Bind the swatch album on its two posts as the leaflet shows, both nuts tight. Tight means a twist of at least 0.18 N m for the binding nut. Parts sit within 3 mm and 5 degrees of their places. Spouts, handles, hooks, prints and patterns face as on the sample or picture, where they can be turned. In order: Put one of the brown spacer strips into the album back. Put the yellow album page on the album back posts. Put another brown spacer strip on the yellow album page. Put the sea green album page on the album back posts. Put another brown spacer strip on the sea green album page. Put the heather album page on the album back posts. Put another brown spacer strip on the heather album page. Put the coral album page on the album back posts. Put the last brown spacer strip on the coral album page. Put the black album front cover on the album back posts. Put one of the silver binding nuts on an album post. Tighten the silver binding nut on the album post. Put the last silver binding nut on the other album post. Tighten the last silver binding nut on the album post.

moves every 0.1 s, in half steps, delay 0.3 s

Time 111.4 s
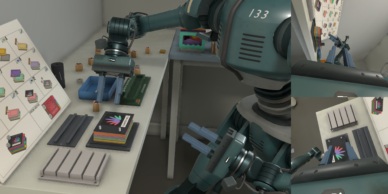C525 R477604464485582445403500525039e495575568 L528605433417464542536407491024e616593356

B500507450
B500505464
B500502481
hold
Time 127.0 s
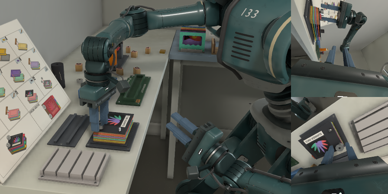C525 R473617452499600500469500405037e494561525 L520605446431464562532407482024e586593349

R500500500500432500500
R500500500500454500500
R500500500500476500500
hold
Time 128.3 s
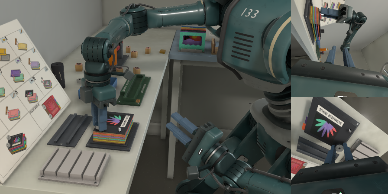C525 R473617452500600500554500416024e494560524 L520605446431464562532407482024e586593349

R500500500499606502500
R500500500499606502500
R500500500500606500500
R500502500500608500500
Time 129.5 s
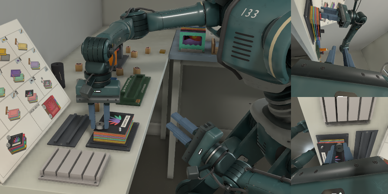C525 R473617452500600500400500509024e494563524 L520605446431464562532407482024e586593349

R500502500500608500500
R500500500501606502500
R500500500501606502500
R500502500499606502500
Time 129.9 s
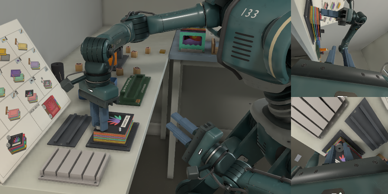C525 R473617452500600499436501577024e495566524 L520605446431464562532407482024e586593349

R500502500499608502500
R500500500500608500500
R500500500500606500500
R500500500502606501500
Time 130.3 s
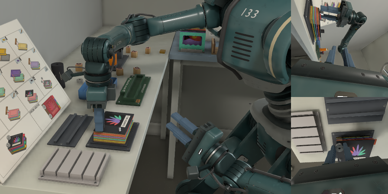C525 R473617452500600499510501600024e495568524 L520605446431464562532407482024e586593349

R501500498502606501500
R501500498499606502500
R500500500499602502500
R500502500500580500500
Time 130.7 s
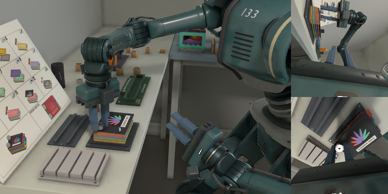C525 R473617452500600500578500563024e496570523 L520605446431464562532407482024e586593349

R500502500500552500510
R500500500500526500500
hold
hold
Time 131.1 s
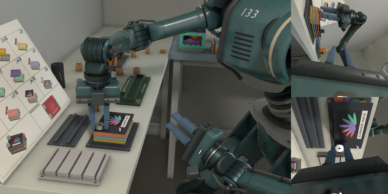C525 R473618452500600500600500502025e497573523 L520605446431464562532407482024e586593349

hold
hold
R500500500500474500500
R500500500500446500500
R500500500500420500500
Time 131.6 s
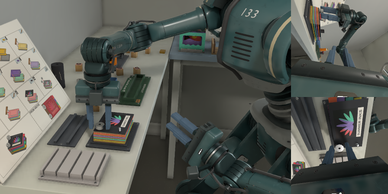C525 R473617452500600500600500495034e497573523 L520605446431464562532407482024e586593349

R500500500500404500500
R500500500500396500500
R500500500501394498500
R500500500501394498500
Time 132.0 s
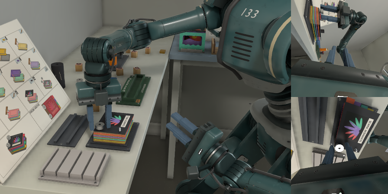C525 R473618452500600500592500539034e496572523 L520605446431464562532407482024e586593349

R501500498500394500500
R500500500500394500500
R500498500500394500500
R499500502501394498500
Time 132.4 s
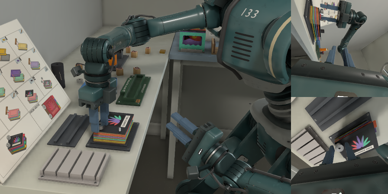C525 R473618452500600500538500593034e495569523 L520605446431464562532407482024e586593349

R500500500501394498500
R500500500500394500500
R500500500500394500500
R500500500501394498500
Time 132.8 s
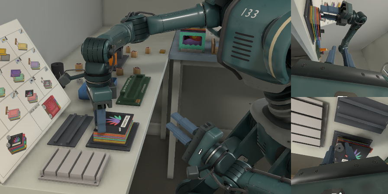C525 R473618452500600500461500592034e495566524 L520605446431464562532407482024e586593349

R500500500501394498500
R500500500500394500500
R499500502500394500500
R499500502501394498500
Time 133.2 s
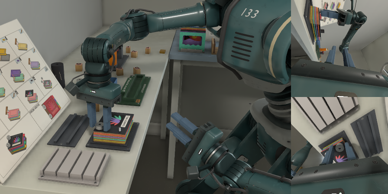C525 R473618452500600500407500537034e495564524 L520605446431464562532407482024e586593349

R500500500501394498500
R500500500500394500500
R500500500500394500500
R498500499501394498500
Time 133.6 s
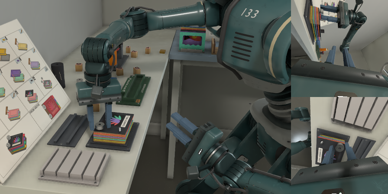C525 R473618452500600500408500460034e494562524 L520605446431464562532407482024e586593349

R498500499501394498500
R500500500500394500500
R500498500500394500500
R500498500501394498500
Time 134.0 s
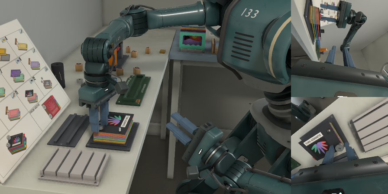C525 R473618452500600500464500407034e494561524 L520605446431464562532407482024e586593349

R500500500501396498500
R500500500500402500500
R500500500500410500500
R500500500500430500500
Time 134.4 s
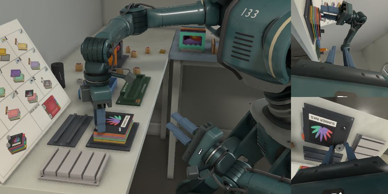C525 R473617452500600500540500408034e494559524 L520605446431464562532407482024e586593349

R500500500500454500488
R500500500500482500500
R500500500500512500500
R500500500500554500500
